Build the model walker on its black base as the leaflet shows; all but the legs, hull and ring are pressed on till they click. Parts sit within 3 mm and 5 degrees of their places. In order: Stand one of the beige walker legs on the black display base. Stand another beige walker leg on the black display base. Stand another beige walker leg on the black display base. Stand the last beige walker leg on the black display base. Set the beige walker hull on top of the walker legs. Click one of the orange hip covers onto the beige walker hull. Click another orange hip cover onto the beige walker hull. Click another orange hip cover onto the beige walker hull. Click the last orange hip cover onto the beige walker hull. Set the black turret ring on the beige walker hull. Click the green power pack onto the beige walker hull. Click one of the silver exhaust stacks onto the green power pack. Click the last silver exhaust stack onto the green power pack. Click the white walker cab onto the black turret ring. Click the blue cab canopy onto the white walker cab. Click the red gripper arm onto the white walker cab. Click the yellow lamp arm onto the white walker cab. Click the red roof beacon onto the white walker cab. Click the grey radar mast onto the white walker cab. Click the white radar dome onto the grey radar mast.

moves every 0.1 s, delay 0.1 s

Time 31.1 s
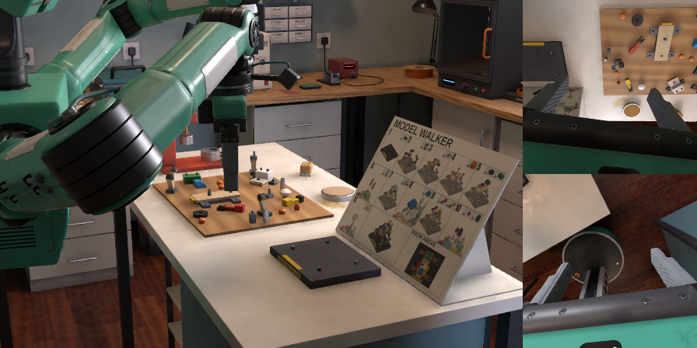C517 R487582520500600500507500400110e456550436 L490572672500600500479500598110e413536721

L494489544e483507510
L494493550500502500500e482509511
L494497552500502500460e483512511
L494501552501502500460e485514511
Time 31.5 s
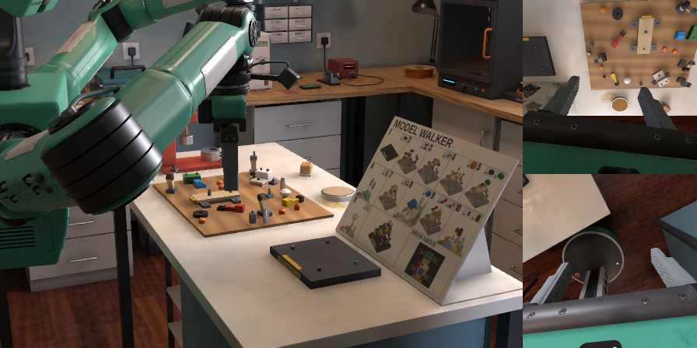C517 R487582521500600500507500400110e456551436 L488568692500600499482501598064e405541726

L494505551501501500466e486514510
L494508551501501500500e487514509
L494511551501502500500e489514508
L495513550e490514507
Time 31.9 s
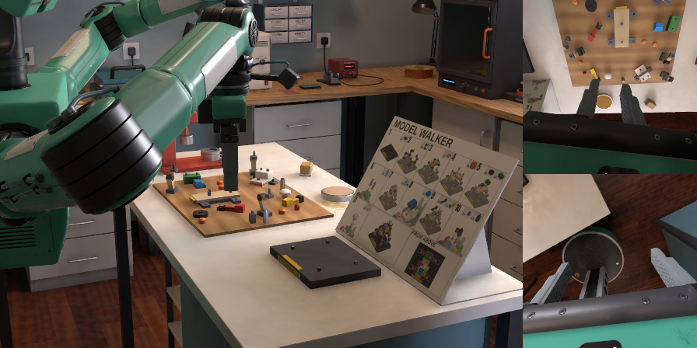C517 R487582521500600500507500400110e456550436 L486572714500600500484500599030e399547730

L495516549500501500500e491513506
L495519547500502500500e492514506
L495522545e493513505
L495526543501501500500e495514505
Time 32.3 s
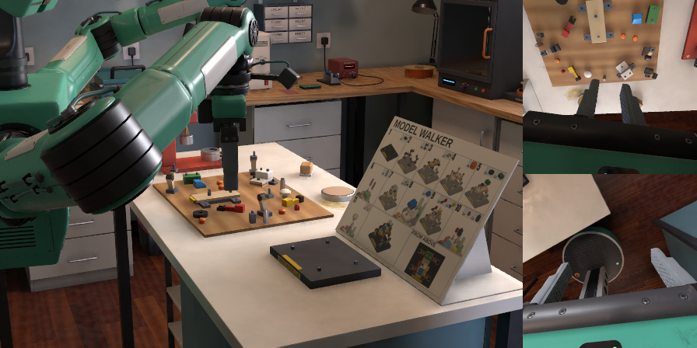C517 R487582521500600500507500400110e456550436 L484580735500600499486501599030e395553733

L495530541501502499500e495514505
L495534538e495512504
L496537534501501500500
L497540529501501500500
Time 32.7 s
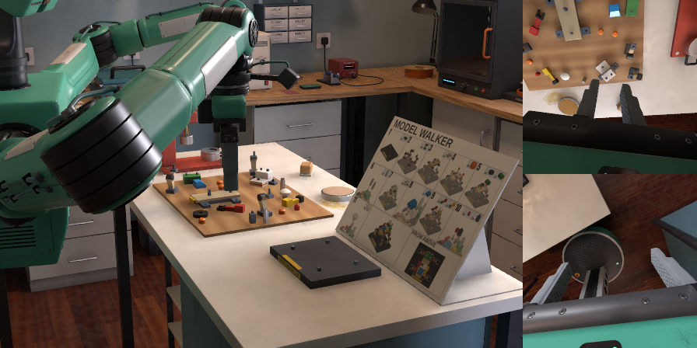C517 R487582521500600500507500400110e456551436 L482595752500600500488500599030e392559735

L498542522
L497542517500501499500
L497537511
L498533506
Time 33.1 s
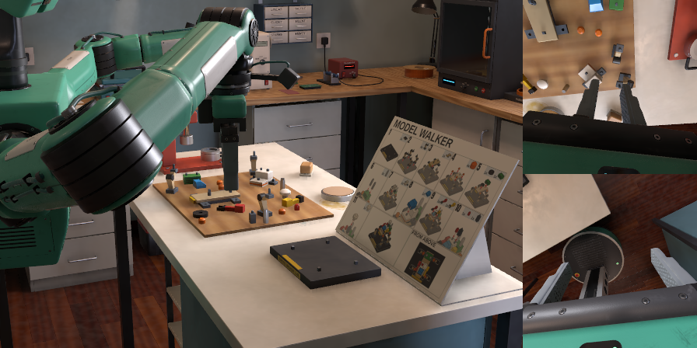C517 R487582521500600500507500400110e456551436 L482613760501600499490501599030e391565736

L499527502e503504501
L499522501
L499515500
L499511499
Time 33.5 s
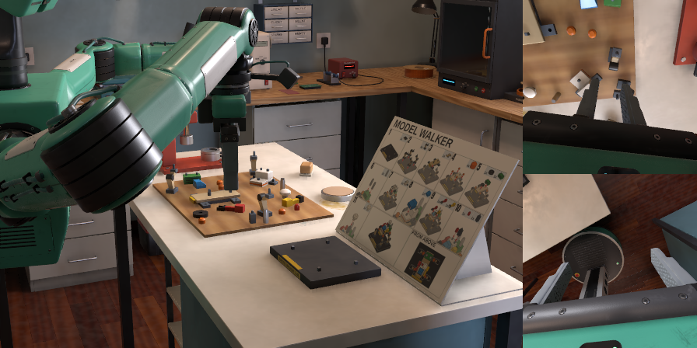C517 R487582521500600500507500400110e456550436 L482624761501600500490500599030e391567737

L500504499
hold
L499499499
hold
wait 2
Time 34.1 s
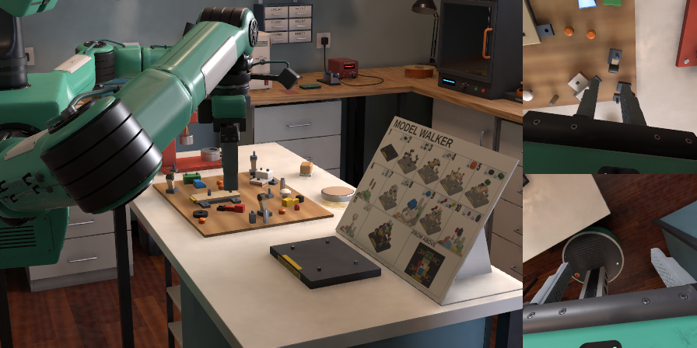C517 R487582521500600500507500400110e456550436 L482625761501600500490500599030e391568737

L499498498
L499497498
L499497498
hold
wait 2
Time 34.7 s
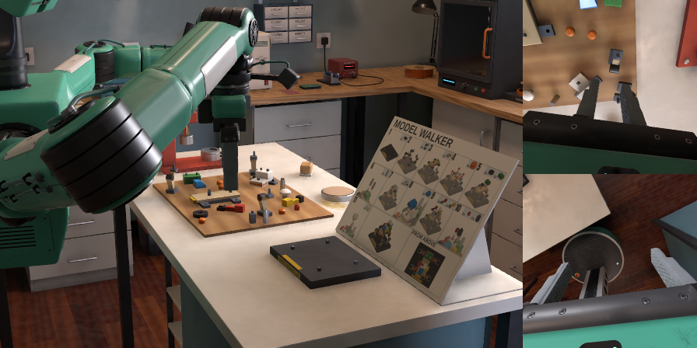C517 R487582521500600500507500400110e456550436 L482625761501600500490500599030e391568737

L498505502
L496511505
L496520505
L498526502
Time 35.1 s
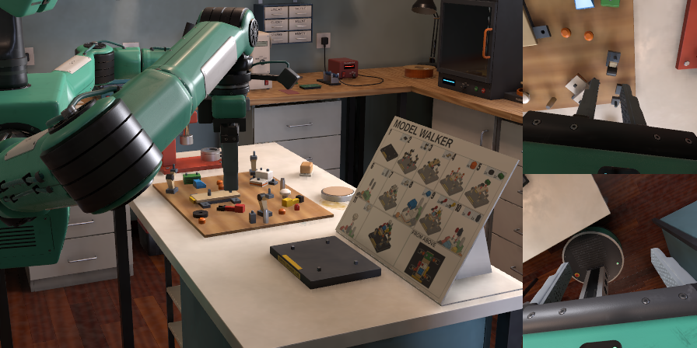C517 R487582521500600500507500400110e456550436 L481630762501600500490500599030e391569737

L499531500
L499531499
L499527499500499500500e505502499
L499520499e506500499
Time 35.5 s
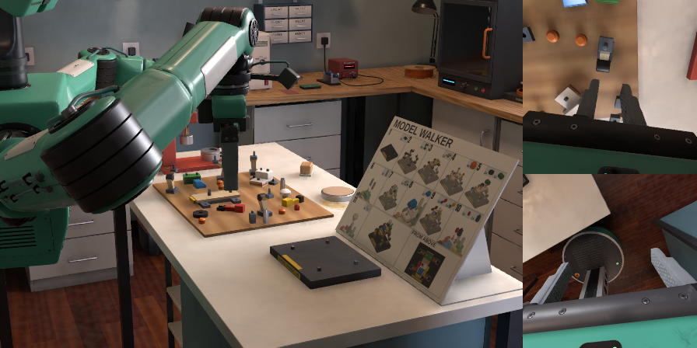C517 R487582521500600500507500400110e456550436 L481643763500600500489500599030e392572737

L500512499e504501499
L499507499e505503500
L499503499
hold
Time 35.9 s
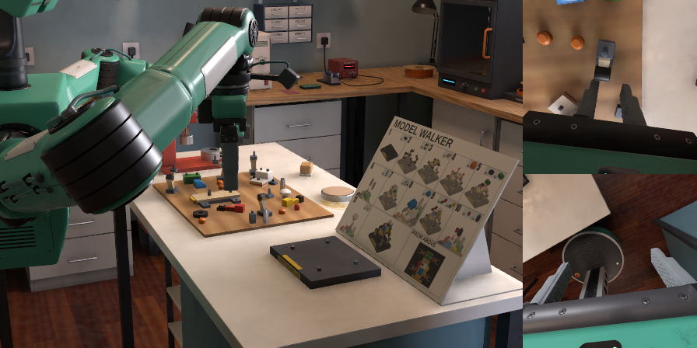C517 R487582521500600500507500400110e456551436 L481648763500600500489500599030e393573737

hold
hold
L499490499
L497481498
L492476495
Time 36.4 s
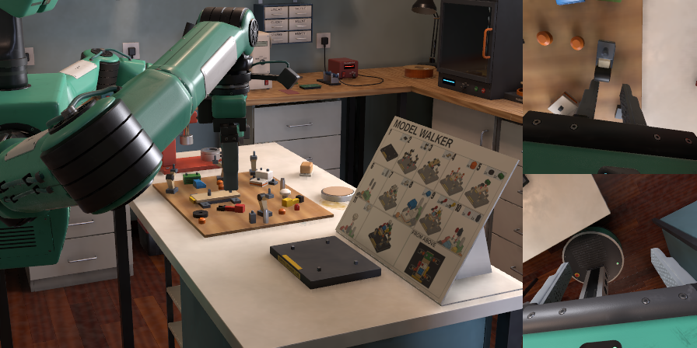C517 R487582521500600500507500400110e456551436 L481645763501600500489500599030e392572737

L487478491501499500500
L486492490500498500500
L487508491
L492517494500499500500
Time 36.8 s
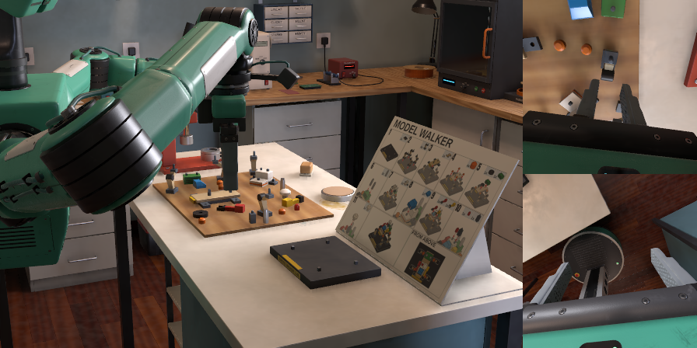C517 R487582521500600500507500400110e456551436 L476640759501600500487500599030e385573738

L497517497
L499512499
L499508499
L499504499
